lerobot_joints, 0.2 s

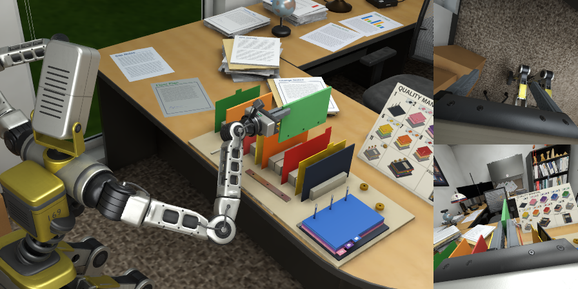R joints 55 48 -22 104 14 -61 39, 618 -376 1025, 98 -22 0, -22 -98 -1, 6. L joints -3 115 29 117 -56 99 -143, 309 331 919, 0 0 -100, 0 -100 0, 110. Torso joints 182. Base. Camera -665 -1153 1972, 62 51 -59, 65 -76 2
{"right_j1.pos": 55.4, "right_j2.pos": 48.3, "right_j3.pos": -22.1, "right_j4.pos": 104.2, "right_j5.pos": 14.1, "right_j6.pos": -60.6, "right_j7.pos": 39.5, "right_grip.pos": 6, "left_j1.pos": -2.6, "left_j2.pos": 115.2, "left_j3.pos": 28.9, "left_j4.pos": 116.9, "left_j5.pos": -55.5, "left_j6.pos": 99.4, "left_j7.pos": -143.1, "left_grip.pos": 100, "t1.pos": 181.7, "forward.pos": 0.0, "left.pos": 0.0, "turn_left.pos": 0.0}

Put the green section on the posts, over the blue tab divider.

{"right_j1.pos": 59.1, "right_j2.pos": 48.3, "right_j3.pos": -19.4, "right_j4.pos": 102.9, "right_j5.pos": 18.4, "right_j6.pos": -62.6, "right_j7.pos": 39.0, "right_grip.pos": 0, "left_j1.pos": -2.5, "left_j2.pos": 115.2, "left_j3.pos": 28.9, "left_j4.pos": 116.9, "left_j5.pos": -55.5, "left_j6.pos": 99.4, "left_j7.pos": -143.1, "left_grip.pos": 100, "t1.pos": 181.5, "forward.pos": 0.0, "left.pos": 0.0, "turn_left.pos": 0.0}
